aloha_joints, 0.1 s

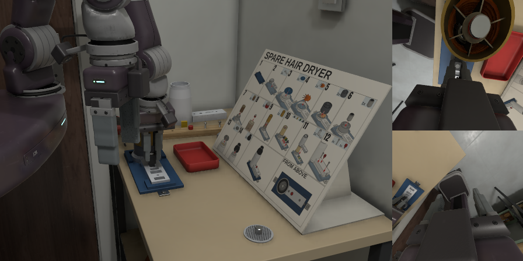R joints 1 -11 23 123 0 44 14, 316 -193 202, 1 0 -100, -26 -97 0, 71. L joints -21 17 32 113 -17 24 144, 335 112 52, -5 15 -99, 96 29 -1, 15. Torso joints 649. Base. Camera 411 -738 429, 3 93 -35, 100 -3 0
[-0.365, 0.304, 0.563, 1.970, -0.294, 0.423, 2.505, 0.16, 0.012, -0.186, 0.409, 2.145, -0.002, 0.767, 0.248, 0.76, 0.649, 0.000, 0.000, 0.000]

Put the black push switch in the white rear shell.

[-0.359, 0.306, 0.564, 1.968, -0.297, 0.421, 2.502, 0.00, 0.012, -0.186, 0.409, 2.145, -0.002, 0.767, 0.248, 0.76, 0.649, 0.000, 0.000, 0.000]
